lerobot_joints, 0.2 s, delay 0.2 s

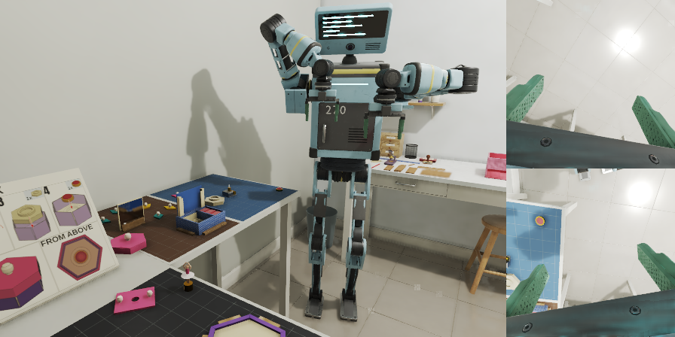R joints 158 19 -134 130 -44 51 -109, 280 -109 348, 0 0 -100, 0 100 0, 110. L joints 105 33 -91 106 -83 91 -107, 415 125 302, 0 0 -100, 0 100 0, 110. Torso joints 519. Base. Camera 1733 -56 493, -94 -23 -25, -24 97 -1
{"right_j1.pos": 158.3, "right_j2.pos": 19.1, "right_j3.pos": -133.8, "right_j4.pos": 130.1, "right_j5.pos": -44.5, "right_j6.pos": 51.0, "right_j7.pos": -109.5, "right_grip.pos": 100, "left_j1.pos": 104.8, "left_j2.pos": 33.1, "left_j3.pos": -91.2, "left_j4.pos": 105.9, "left_j5.pos": -82.8, "left_j6.pos": 91.1, "left_j7.pos": -107.2, "left_grip.pos": 100, "t1.pos": 519.3, "forward.pos": 0.0, "left.pos": 0.0, "turn_left.pos": 0.0}

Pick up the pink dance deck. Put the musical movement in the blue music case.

{"right_j1.pos": 157.9, "right_j2.pos": 18.7, "right_j3.pos": -133.7, "right_j4.pos": 129.5, "right_j5.pos": -44.4, "right_j6.pos": 51.1, "right_j7.pos": -109.6, "right_grip.pos": 100, "left_j1.pos": 104.6, "left_j2.pos": 33.3, "left_j3.pos": -91.3, "left_j4.pos": 105.5, "left_j5.pos": -82.8, "left_j6.pos": 91.0, "left_j7.pos": -107.8, "left_grip.pos": 100, "t1.pos": 519.3, "forward.pos": 9.7, "left.pos": 5.1, "turn_left.pos": -0.9}
